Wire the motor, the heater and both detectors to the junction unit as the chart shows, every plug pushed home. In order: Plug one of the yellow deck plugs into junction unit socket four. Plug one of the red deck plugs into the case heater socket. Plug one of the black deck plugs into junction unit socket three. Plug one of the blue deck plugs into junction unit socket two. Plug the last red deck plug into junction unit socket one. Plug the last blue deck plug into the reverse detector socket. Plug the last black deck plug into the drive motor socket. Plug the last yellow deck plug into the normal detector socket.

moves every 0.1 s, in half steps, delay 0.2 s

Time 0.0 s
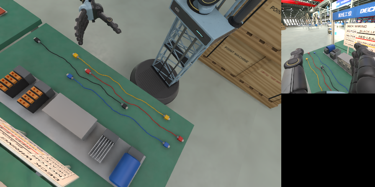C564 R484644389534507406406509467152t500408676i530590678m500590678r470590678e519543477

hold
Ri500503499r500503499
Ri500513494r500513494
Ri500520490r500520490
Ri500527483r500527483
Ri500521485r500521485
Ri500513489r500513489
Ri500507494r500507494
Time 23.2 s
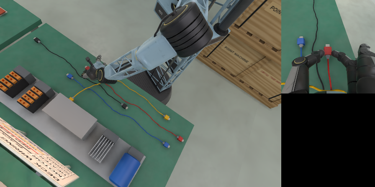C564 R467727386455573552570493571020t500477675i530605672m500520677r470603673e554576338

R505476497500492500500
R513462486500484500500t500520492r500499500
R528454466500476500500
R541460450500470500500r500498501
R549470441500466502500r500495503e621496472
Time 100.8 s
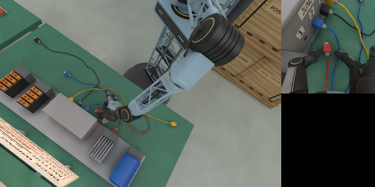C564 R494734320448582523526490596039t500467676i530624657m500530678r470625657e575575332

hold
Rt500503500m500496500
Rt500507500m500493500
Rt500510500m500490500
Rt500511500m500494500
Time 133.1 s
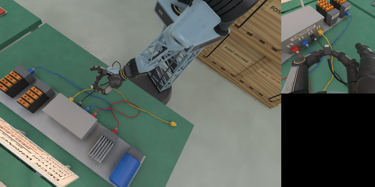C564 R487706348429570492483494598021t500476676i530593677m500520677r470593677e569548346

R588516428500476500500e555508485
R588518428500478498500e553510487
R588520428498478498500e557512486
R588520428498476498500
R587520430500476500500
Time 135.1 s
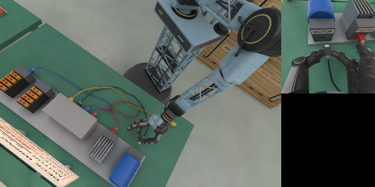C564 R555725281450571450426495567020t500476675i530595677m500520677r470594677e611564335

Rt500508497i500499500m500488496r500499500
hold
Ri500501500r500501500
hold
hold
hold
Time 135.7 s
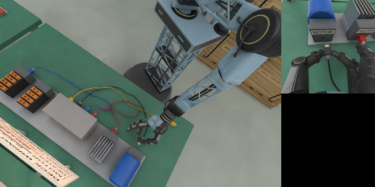C564 R555725280450570450426495567021t500476675i530594677m500520678r470594677e610564335

R498500489
R496502479498498500500
R495502473
R495502473500498500500
R494500477500498500500
R495500483
R492500488e502506498
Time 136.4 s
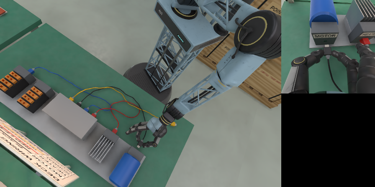C564 R554725275450570449425496566021t500476675i530594677m500520678r470594677e609566334

R492500488
R493500491
R492500490
hold
Rt500510497i500501499m500486495r500501499
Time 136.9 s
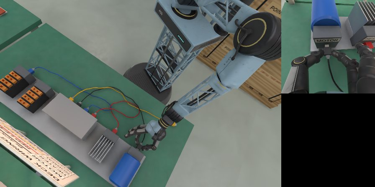C564 R553726272451570449425495566021t500476675i530594677m500520678r470594677e609567334

Rt500512496m500483493
Rt500514495m500480492
Rt500516494m500477490
R498498500t500519493m500473488
R503500507t500520492m500471487
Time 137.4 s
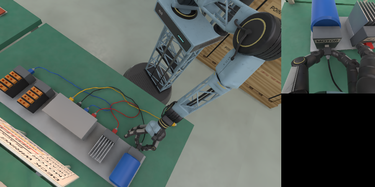C564 R552726272451570449425495566020t500476675i530595676m500520677r470594676e609567334

R506502511
R507504509t500514495i500499501m500479492r500499501
R501504504t500509497i500498501m500487496r500498501
R496502497t500508497m500488496
R495500495i500499500r500499500
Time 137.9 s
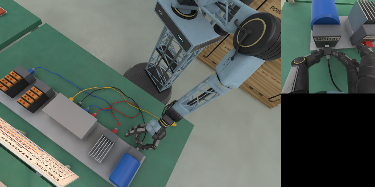C564 R553726273451570448425496566020t500476675i530594676m500520677r470594676e609567334

R495498493i500501500r500501500
R495500495
R495500493
R495500495
hold
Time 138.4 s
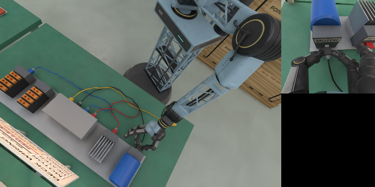C564 R552726272451570449425495566021t500476675i530594677m500520678r470594677e608568333

R498498498t500510497m500484494
Rt500513496m500481493
Rt500515495m500478491
Rt500518493m500474488
R501500504t500519492m500471486
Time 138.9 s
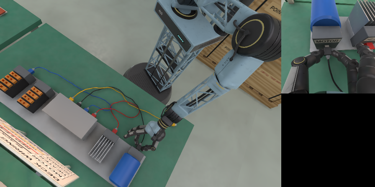C564 R552726271451570449425495566021t500476675i530594677m500520678r470594677e608568333

R505500509
R507500509t500517494m500474489
Rt500511496i500498500m500483493r500498500
R500500500t500508498m500488496
R497502495i500499500r500500499
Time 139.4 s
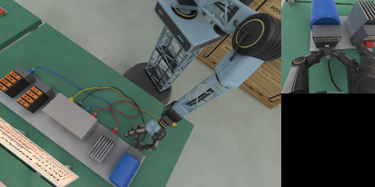C564 R553726272451570448425496566020t500477675i530594677m500520677r470594677e608567333

R495500495i500501500
R495500493i500502500r500502500
R495498493
R493500493
Rt500511496m500484494
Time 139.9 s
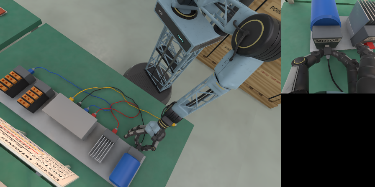C564 R552727271451570449425495566021t500476676i530594677m500520677r470594676e608568333

R495500495t500513495m500481493
Rt500515494m500478491
Rt500516494m500475490
Rt500518493m500472488
R495500495t500519493m500470487
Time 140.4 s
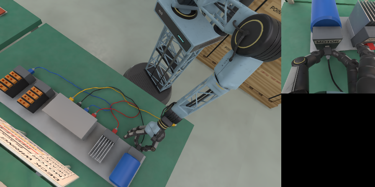C564 R552726271451570449425495566020t500477675i530594677m500520677r470594677e608568333

R492500490m500471487
R489502484
R485502481
R483504481
R485504483
R485504481
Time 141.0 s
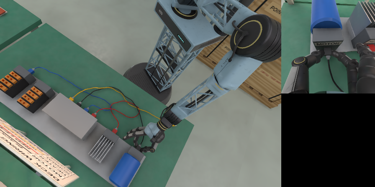C564 R551727269451570449425495566020t500477675i530594677m500520677r470594677e607569333

hold
R488502486
R493502493
R496500499e506504499
R498500502
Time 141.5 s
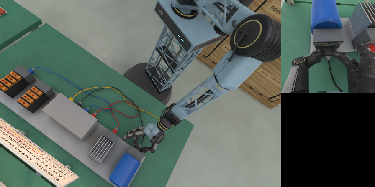C564 R551726269451571449425495566020t500478674i530594677m500521677r470594677e607569333

R498500502
R498500502
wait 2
Rt500510497m500484495
R500498500500500500500t500500499m500499500
Rt500499500m500501500
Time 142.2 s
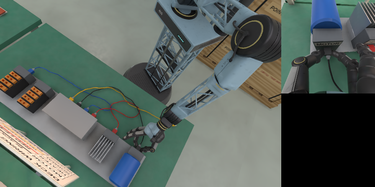C564 R551726269451570448425495565020t500477675i530594677m500520677r470594677e608568333

R500498502500498500500
R503496507500494500500t500499500m500500499
R506490513500488500500t500501500
R512482522500478500500t500497500m500502500
R517476529500468500500t500498500m500501500
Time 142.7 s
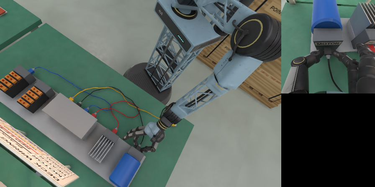C564 R551726270452570447423495563025t500475675i530594677m500523677r470594677e607568333

R524474535500462498500t500497500i500506497m500504500r500506497
R528474537500460498500i500517491m500502500r500517491
R532476538500458498500t500497500i500521488m500504500r500519489e436464519
R534482536500456498500i500520487m500503501r500516490e442472516
R533486534500456498500t500497501i500511492m500503501r500513490e445480515
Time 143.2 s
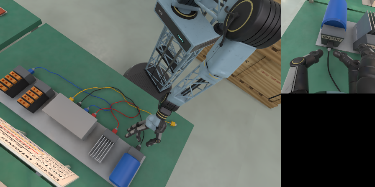C564 R557720277468570436408494539030t500472675i530606671m500526677r470605671e595559337

R533492532500458498500t500498500i500506495r500510491e445488513
R533494530500458498500t500498500i500505496r500507494e445490513
R534496528500456498500i500504496m500502500r500505496e449492512
R534496528500456498500t500499500i500503497
R536498529502456498500t500499500i500504497
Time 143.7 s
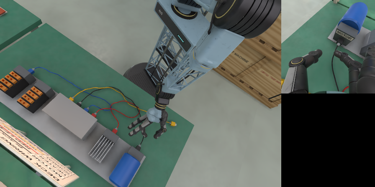C564 R566717285492571430400494505037t500469676i530622659m500529678r470623658e583554340

R534500526502458498500t500499500i500503497
R534500526500458498500t500498500i500503497m500501500
R536500527500456498500t500499500e462502508
R536500527500456498500t500499500m500501500e468500507
R534502526502456498500t500499500e472502507
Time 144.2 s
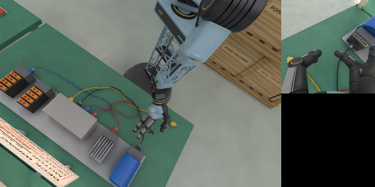C564 R575717292517571432405493469040t500467676i530624657m500531678r470625657e573553342

R532502526502458498500m500501500e472502507
R532502524500458498500t500499500e475500506
R534502524500456498500t500499500m500501500e484504501
R534504524500456500500
R532502524500458500500t500499500m500501500
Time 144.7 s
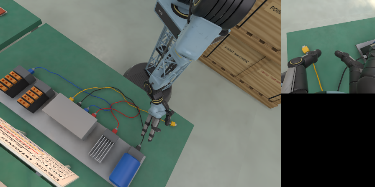C564 R584717299540572443422493437043t500466676i530625657m500532678r470625657e567552344

R533504522500458500500t500499500
R533506520502458500500
R537510521502458500500
R539512519502458500500
R537520519500462500500
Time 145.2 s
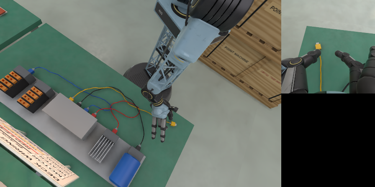C564 R593718305557573461450493414045t500465676i530625657m500533678r470625657e566554343

R532524512500468500500e526530478
R523524506500476500500
R514516500500484500500
R506510501
R502506500502496500500
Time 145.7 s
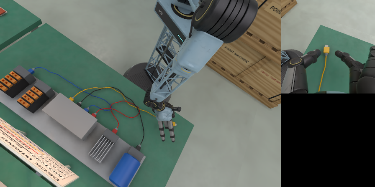C564 R601723308565573478476493403045t500465676i530625657m500533678r470625657e571559339

hold
R502500500
hold
hold
hold
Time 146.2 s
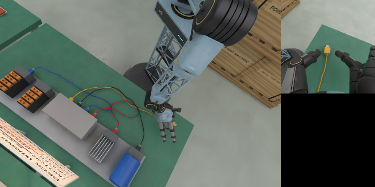C564 R601725308565573481478494403045t500465676i530625657m500533678r470625657e572561338

R502502500498504500500
R502506500498510500500
R504514503500516500500
R508518501500522500500t500501500m500499500
R510520502500524500500
R508520501500524500500m500498500
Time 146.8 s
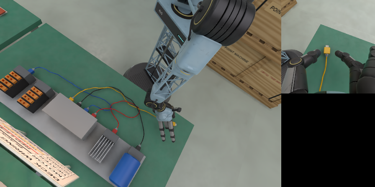C564 R602726308564573476473493404045t500465676i530625657m500533678r470625657e571562338

R506524503500516500500t500502500m500496499
R506526501498508500500t500506499i500496504m500491498r500497502
R506526499t500502500i500501500m500499500r500499500
R504522499t500504499i500498501m500494499r500499500
R502516500t500500501i500501499m500501501r500503498
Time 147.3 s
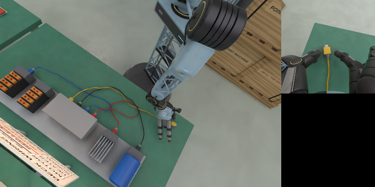C564 R604732308560573467458493410038t500467676i530624657m500528677r470624658e569566337

R500510500t500504501m500497501
Rt500506501m500495501
Rt500510500m500491500
Rt500508500m500494500
R500498502t500502499m500497499
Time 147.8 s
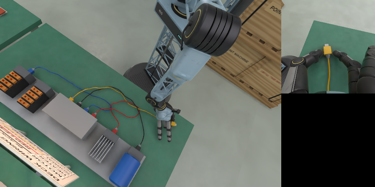C564 R604735308560572466458493410029t500472676i530622659m500524678r470625657e569570335

R498484502t500509496i500500499m500485494r500498502
R498470500t500516493i500496503m500474488r500494505
R496460499t500513495i500492506m500480492r500490508
R498462502t500509497i500493505m500486495e508464514
R498472502i500496503r500492506
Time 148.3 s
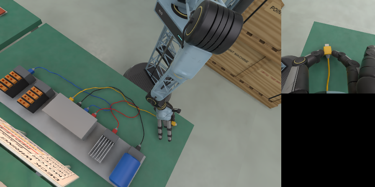C564 R604733308560573466458493410021t500476676i530618662m500520678r470622660e569567336

R500484500i500499501r500492505
R500494500r500492505
Rr500492505
Rr500492505
Ri500499500r500493504
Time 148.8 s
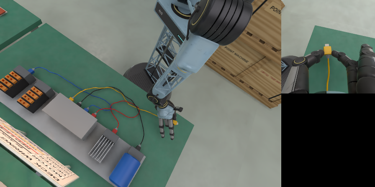C564 R604727308560573466458493410021t500476676i530608670m500520678r470608669e570562339

hold
R498490502500502500500
R495474503500506500500i500495503r500497501
R478460508500510500500i500493504
R454454520500514500500
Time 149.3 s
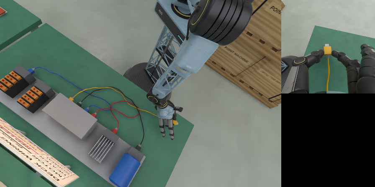C564 R604726308560573466457493410021t500476676i530607670m500520678r470600674e570561339

R424458529500520500500t500510496m500484494r500497501e464460532
R406468539500526500500t500509497i500498501m500486495e454470533
R397476543502530500500t500510496i500498501m500484494e446478533
R395480545502532498500t500512496m500481493e442482533
R395480543500532498500t500510496i500498501m500484494e444484533
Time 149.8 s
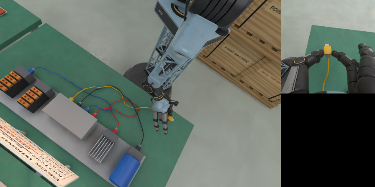C564 R590717313554573457445492417021t500476676i530600674m500520678r470595676e563551346

R397482543500532500500t500509497m500486495
R397482543500532500500
R395480543500532500500t500510496i500499500m500485494
R393482542500532500500t500509497m500486495e451486536
R396484541500532500500i500499500e455488535
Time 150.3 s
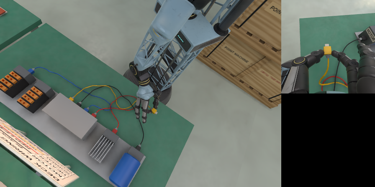C564 R563712323541573445424493435021t500476676i530598675m500520678r470595676e549547354

R397488541502532500500t500511496i500498501m500483494e455492535
R395490543502532500500t500514495m500480492e453494537
R393492544500532500500t500511496i500497501m500483494e453496535
R395496543500532500500t500513495i500499500m500480492e455500535
R394498540500532500500t500515494m500477490e458502533
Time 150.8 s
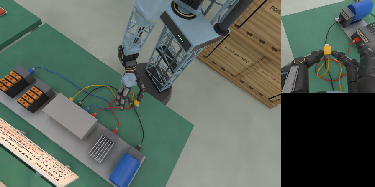C564 R536708334524573436409494459021t500476676i530596676m500520678r470595676e536544364

R394500540500532500500t500513495m500480492
R393504542500532502500t500515495m500477491
R395508543502532502500t500517494m500474489
R396508541502532500500t500519493m500471487e465512524
R396510541500532500500t500520492m500470486e466514520
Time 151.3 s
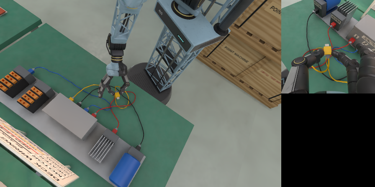C564 R509708344506573432401495485020t500476675i530595676m500520677r470595676e525545373

R396514541500532500500
R395518543500534502500
R396518541502534502500
R397520541502532502500e469526517
R396520539500532500500e469528515
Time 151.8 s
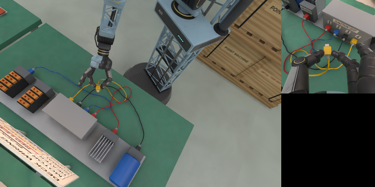C564 R482711355488573433401495513020t500476675i530595676m500519677r470595676e515549379

R396524539500534500500
R396524541502534500500
R397522541502532502500
R396524537502532502500e474532512
R395524531502532502500e477536506
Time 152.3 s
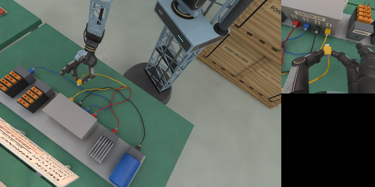C564 R455716364470574439408496540020t500476675i530595676m500519677r470595676e506556385

R402528515502528500500e480538501
R414528495502524500500e485538495
R436524481502516502500e492534486
R462516473500510502500e501524482
R484510477500506502500e505514483
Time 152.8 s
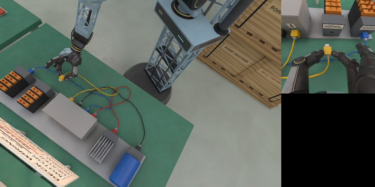C564 R430723370457574449421496561020t500476675i530595676m500519677r470595676e499565388

R495506485
R497502491t500518493i500499500m500473488
Rt500512496i500498501m500482493r500498501
Rt500509497m500487495
Rr500499500
